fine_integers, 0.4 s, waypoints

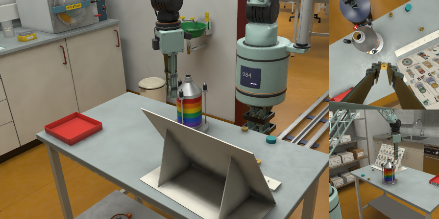R 871 68 234, 1 0 -100, 58 82 1, 24. Base. Camera 1793 890 756, -66 -62 -44, -66 75 -6
87051,6762,23397,9488,29821,62,2399,0,0,0

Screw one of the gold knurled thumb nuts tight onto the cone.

81147,5874,25684,2439,31319,8,1603,7,-3,0
